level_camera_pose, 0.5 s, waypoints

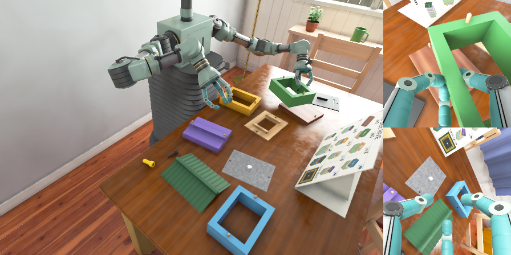R 140 530 729, 54 64 -54, -35 -42 -84, 50, tips 0 -33 146, 28 17 146, -28 17 146. L 646 685 1104, -3 66 -75, -88 -38 -29, 16, tips 0 26 147, 9 -7 141, -7 -10 142. Base. Camera 807, 2 68 74, 100 -3 0
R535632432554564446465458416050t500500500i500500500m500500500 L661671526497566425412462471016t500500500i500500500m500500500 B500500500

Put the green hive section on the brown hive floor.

Rt500499500i501500501m499500501 L677678518516565426426458447002t501476487i493517491m494513499
